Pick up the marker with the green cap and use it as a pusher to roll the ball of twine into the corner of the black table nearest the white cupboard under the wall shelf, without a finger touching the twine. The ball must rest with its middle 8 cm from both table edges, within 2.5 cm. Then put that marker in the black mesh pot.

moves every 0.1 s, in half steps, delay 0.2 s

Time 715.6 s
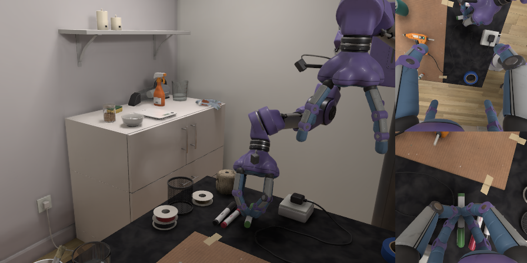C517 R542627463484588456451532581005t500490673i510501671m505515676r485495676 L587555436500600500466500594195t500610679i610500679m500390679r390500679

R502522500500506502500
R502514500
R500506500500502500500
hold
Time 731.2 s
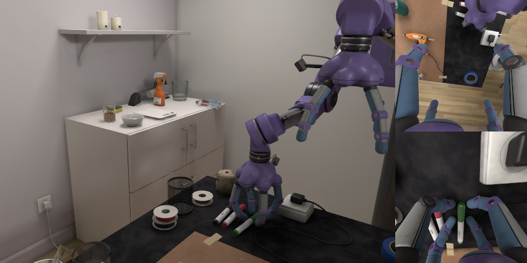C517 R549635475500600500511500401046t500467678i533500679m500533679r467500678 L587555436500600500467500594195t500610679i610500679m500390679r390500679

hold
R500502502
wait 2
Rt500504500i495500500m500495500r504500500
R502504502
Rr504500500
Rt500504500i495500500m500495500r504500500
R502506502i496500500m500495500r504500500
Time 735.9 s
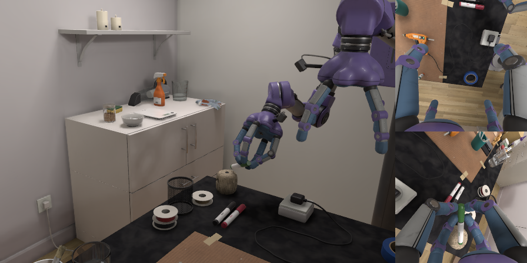C517 R543601500454570445425503566023t500478677i522501677m501521677r478499677 L587555436500600500466500594195t500610679i610500679m500390679r390500679

R496486518465532484500
R497490512474522488500
R498496508483514492500
R499498504
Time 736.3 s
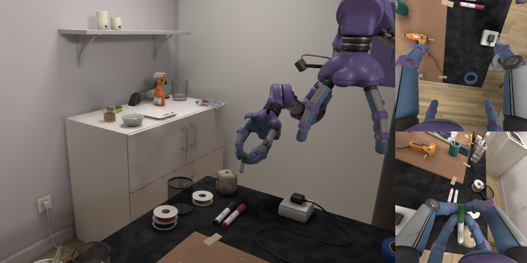C517 R542597504449561440445531578023t500478677i522500677m501521677r478499677 L587555436500600500466500594195t500610679i610500679m500390679r390500679

hold
hold
hold
R500508500i478494487m496478487r521505488
R500518502
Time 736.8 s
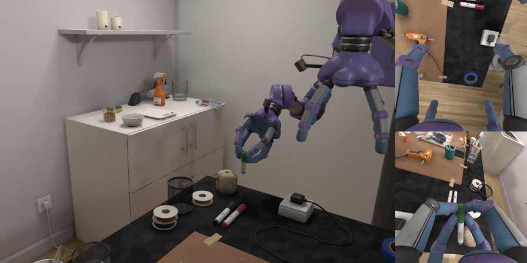C517 R542597504448560439448534578023t500478677i522500677m501521677r478499677 L587555436500600500466500594195t500610679i610500679m500390679r390500679

R500532502498500500500
R502542502
R502550502
R498548502
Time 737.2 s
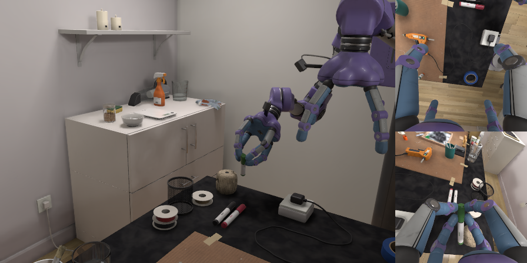C517 R542602504448559439448535578023t500478677i522500677m501521677r478500677 L587555436500600500467500594195t500610679i610500679m500390679r390500679

R489544504
R478534507
R464518512
R455506516
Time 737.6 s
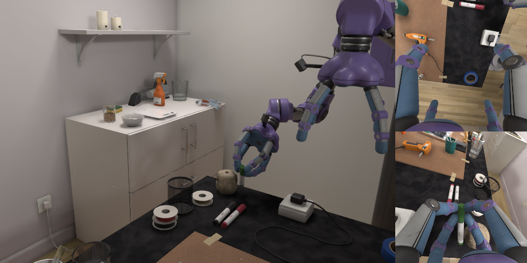C517 R541611505448559439448535578023t500478677i522500677m501521677r478500677 L587555436500600500466500594195t500610679i610500679m500390679r390500679

R453500516
R456500514
R467498511t501515491m495478487
R477500509
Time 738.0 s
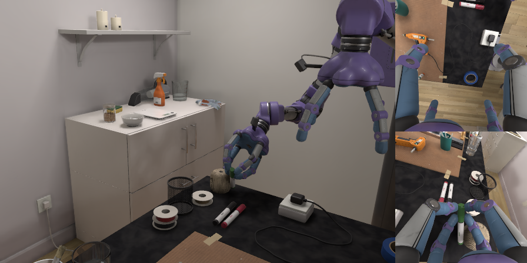C517 R532613508448559439448535578023t500478677i522500677m501521677r478500677 L587555436500600500467500594195t500610679i610500679m500390679r390500679

hold
hold
hold
R504490499498500502500
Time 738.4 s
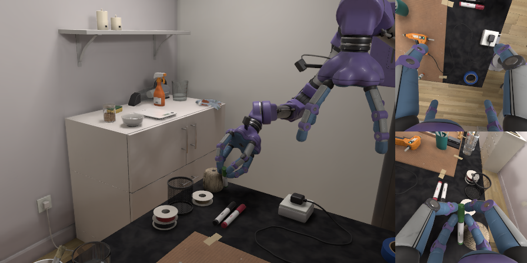C517 R528613510448559439448535578023t500478677i522500677m501521677r478500677 L587555436500600500467500594195t500610679i610500679m500390679r390500679

R507478497
R510460494494500499500
R507448489492500498500
R486440482488500499500
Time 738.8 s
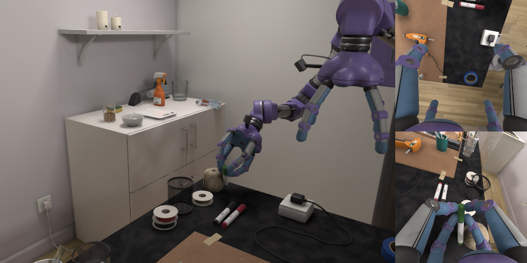C517 R529610509447558438448536577023t500478677i522500677m501521677r478500677 L587555436500600500467500594195t500610679i610500679m500390679r390500679

R460436477486500499500i478493487m494478487r521506489
R441432470484502498500
R431432468482502498500
R424436464480500497500
